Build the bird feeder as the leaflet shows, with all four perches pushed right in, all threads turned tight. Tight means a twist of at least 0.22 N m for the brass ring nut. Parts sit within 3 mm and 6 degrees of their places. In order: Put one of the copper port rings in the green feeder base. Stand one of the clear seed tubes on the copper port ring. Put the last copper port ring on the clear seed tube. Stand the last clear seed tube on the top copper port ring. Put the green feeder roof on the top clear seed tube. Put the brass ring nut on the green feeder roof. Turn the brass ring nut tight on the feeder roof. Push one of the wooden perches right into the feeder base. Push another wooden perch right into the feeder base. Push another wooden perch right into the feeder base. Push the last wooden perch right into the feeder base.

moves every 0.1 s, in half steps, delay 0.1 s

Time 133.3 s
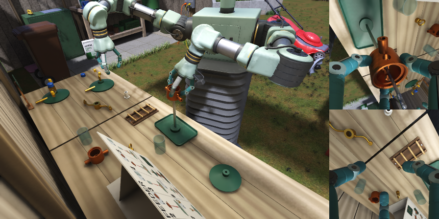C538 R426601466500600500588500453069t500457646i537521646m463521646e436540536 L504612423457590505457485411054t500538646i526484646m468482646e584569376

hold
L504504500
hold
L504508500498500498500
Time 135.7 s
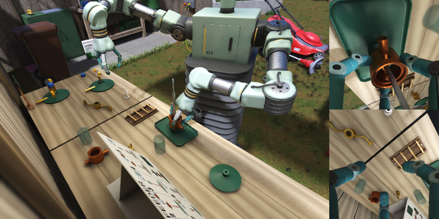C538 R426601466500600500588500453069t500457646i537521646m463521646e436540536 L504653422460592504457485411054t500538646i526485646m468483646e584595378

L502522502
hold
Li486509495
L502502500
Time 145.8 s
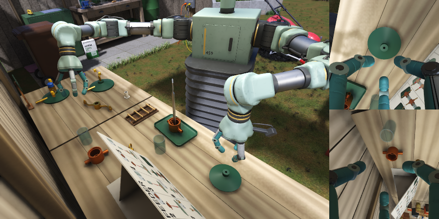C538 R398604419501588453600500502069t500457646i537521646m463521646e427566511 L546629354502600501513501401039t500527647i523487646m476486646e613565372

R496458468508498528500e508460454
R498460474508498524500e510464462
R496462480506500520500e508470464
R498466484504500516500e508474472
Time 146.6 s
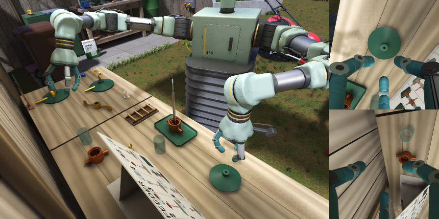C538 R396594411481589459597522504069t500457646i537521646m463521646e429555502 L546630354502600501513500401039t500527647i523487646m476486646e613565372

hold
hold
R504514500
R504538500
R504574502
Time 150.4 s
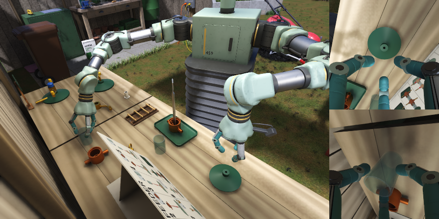C538 R396654411481589459597523504051t500465647i526515647m469518647e427582501 L546630354502600501513500401039t500527647i523487646m476486646e613565372

Rt500508498i492495497m510495497
Rt500513496i486492494m516491495
Rt500514496i484491493m517490494
hold
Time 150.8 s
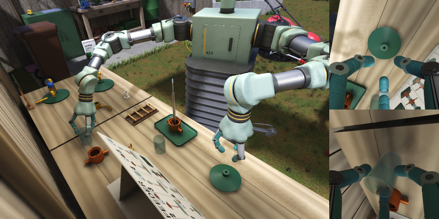C538 R396654411481589459597523504046t500468646i524514646m471517646e427582501 L546630354502600501513500401039t500527647i523487646m476486646e613565372

Ri486491494
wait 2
R510460502500496500500
R520424504500490500500
R546396506498482500500
R572390511500474500500
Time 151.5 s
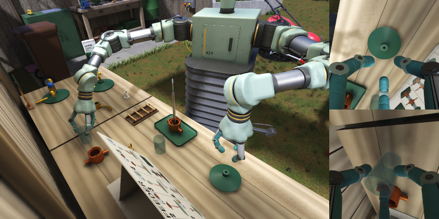C538 R397649411482589459597523505046t500468646i524514646m471517646e427580502 L546630354502600501513501401039t500527647i523487646m476486646e613565372

R594394513500470500500i486492494m515489494
R604398513500468500500
R608404513500468500500
R610408513500468500500e502458516 L502498500
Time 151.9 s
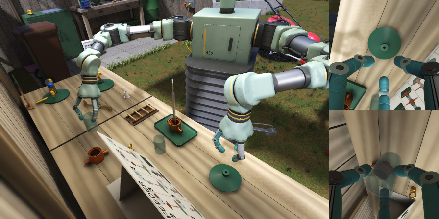C538 R410632413488589456595523521046t500468646i524514646m471517646e426573509 L546629354502600501513500401039t500527647i523487646m476486646e613565372

R612410513500468500500
R614412515500466498500
R614412515502466498500
R614414515502466500500
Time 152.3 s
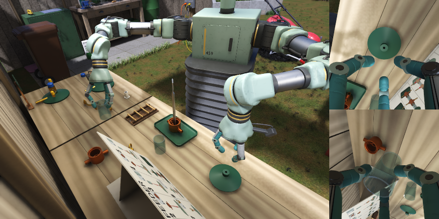C538 R429617415496589454590523538046t500468646i524514646m471517646e427566513 L546630354502600501513501401039t500527647i523487646m476486646e613565372

R616414513500468500500m515488494
R616418515500468500500
R618418515500468498500
R620420515500466500500
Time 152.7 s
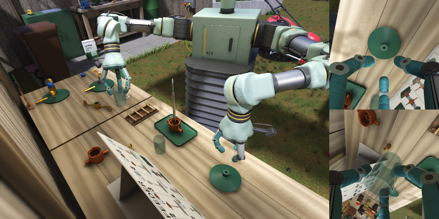C538 R448603417505589455581523554046t500468646i523514646m471517646e427560512 L546629354502600501513501401039t500527647i523487646m476486646e613565372

R620420513500466500500
R620422513500466500500
R620424515500468498500
R622426515500468498500e521446448
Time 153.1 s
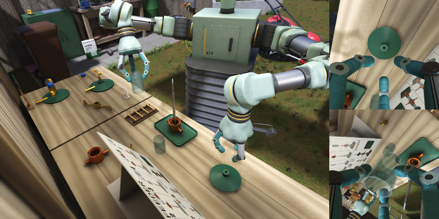C538 R468590420514589456569523569046t500468646i523514646m471516646e429553506 L546629354502600501513500401039t500527647i523487646m476486646e613565372

R624430515500468500500
R624440515500468500500
R612476515500472500500
R592520513500476500500
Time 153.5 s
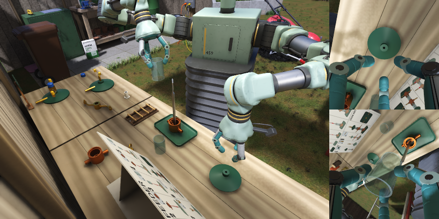C538 R489578422522589460555523580046t500468646i523514646m471516646e433544498 L546629354502600501513500401039t500527647i523487646m476486646e613565372

R556570507
R528606504500492498500
R508630502
R502638504e484572490
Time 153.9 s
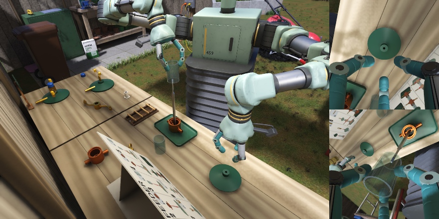C538 R501586423525589462546523586046t500468646i523514646m471516646e434546491 L546630354502600501513501401039t500527647i523487646m476486646e613565372

R502638504e484574492
R502638504
R504638504
R502636504
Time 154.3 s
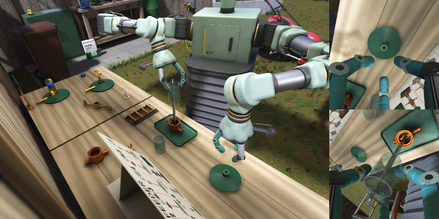C538 R501610423526589463546523586046t500468646i523514646m471516646e431559489 L546629354502600501513500401039t500527647i523487646m476486646e613565372

R502620504
R502598504
R502562502
hold
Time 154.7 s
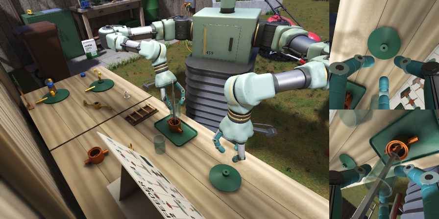C538 R501632423527589463546522586046t500468646i523514646m471516646e430572488 L546630354502600501513501401039t500527647i523487646m476486646e613565372

hold
R502498502i488491495m515488494
hold
hold
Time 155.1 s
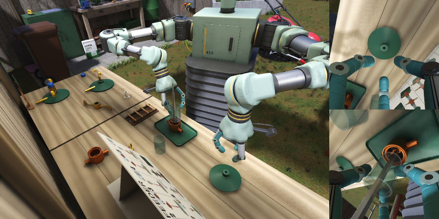C538 R501636423526589463546523586046t500468646i523513646m471516646e430575488 L546629354502600501513501401039t500527647i523487646m476486646e613565372

R500500502
R500504500502500502500
R498508500504500502500
R498510500506500502500e504492486
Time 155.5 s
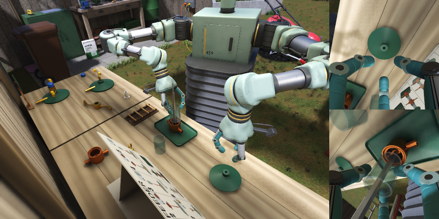C538 R501636423526589463546522586046t500468646i523513646m471516646e430575488 L546629354502600501513501401039t500527647i523487646m476486646e613565372

R496510500504500502500e502494492
R498510502e504498492
R500512502502500502500e502506494
R502512502
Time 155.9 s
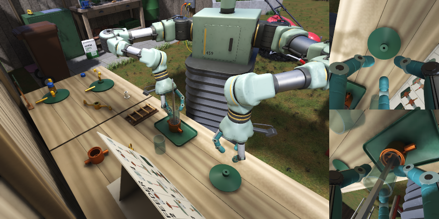C538 R500639423525590465545521587046t500468646i523513646m471516646e430575486 L546630354502600501513501401039t500527647i523487646m476486646e613565372

R502512502
R502512502
hold
R502498502
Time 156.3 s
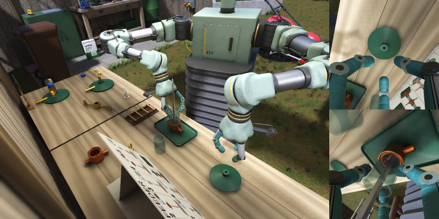C538 R500641423525591466545521587046t500467646i523513646m470516646e430576486 L546629354502600501513501401039t500527647i523487646m476486646e613565372

hold
hold
hold
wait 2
Rt500512496i490493496m513489495
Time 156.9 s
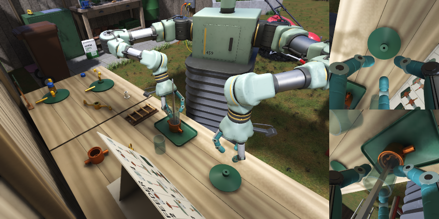C538 R500640423525591466545521587046t500467646i523513646m470516646e431576485 L546630354502600501513501401039t500527647i523487646m476486646e613565372

R500498502t500506498i495497498m506495498
Rt500499500i501500500m500501500
Rt500499500i502501500m499501500
Rt500498500i503501500m498501500
Rt500497500i503502500m497501500
Rt500491500i511507500m492505500
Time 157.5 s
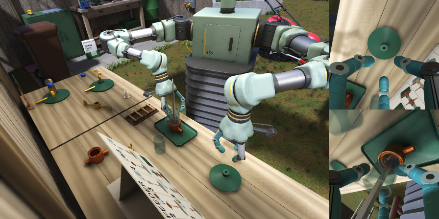C538 R500641423525591466545520587051t500464647i525514646m468517646e430576486 L546630354502600501513501401039t500527647i523487646m476486646e613565372

Rt500493500m494504500
Ri508505500m497503500
Rm500501500
hold
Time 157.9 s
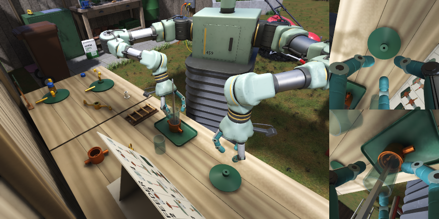C538 R500641423525591466545521587068t500457647i535521646m462521646e430576486 L546629354502600501513501401039t500527647i523487646m476486646e613565372

Ri501501501
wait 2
R486474524
R470452548t500496500i504502500m497502500
R451446568500506500500
R443458571504514500500m497502500
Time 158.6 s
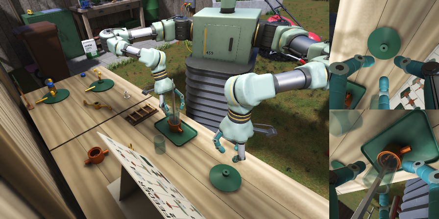C538 R498638426525591466545521587071t500456647i538522647m462522646e429574490 L546630353502600501513501401039t500527647i523487646m476486646e613565372

R439474549508526500500
R438484521512534498500t500499500
R440490493514542498500
R442494479516544498500
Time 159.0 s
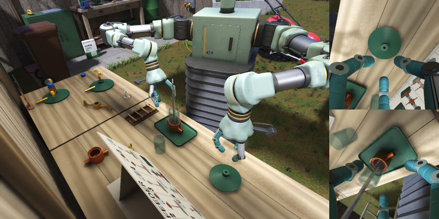C538 R487632435521592466556518581077t500453646i541524647m460523646e427571505 L546629354502600501513500401039t500527647i523487646m476486646e613565372

R444496473516546498500e500488488
R446496471514546496500e502488484
R446496469514546494500
R446498469512546494500
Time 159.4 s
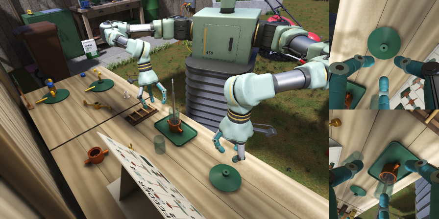C538 R477632431514594470575510565078t500453646i541524647m459523646e427570505 L546630354502600501513501401039t500527647i523487646m476486646e613565372

R446498467512544494500
R446498465512544492500
R446500465512546492500
R448500465512546490500
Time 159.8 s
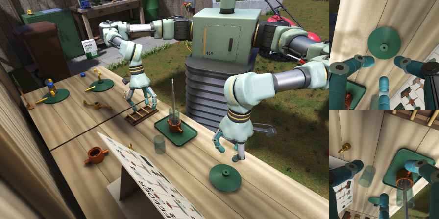C538 R467632426511596474590502544078t500453646i541524647m459523646e427569502 L546629354502600501513500401039t500527647i523487646m476486646e613565372

R448500465510546490500
R448500463510544490500
R448500463508544490500
R448502463508544490500
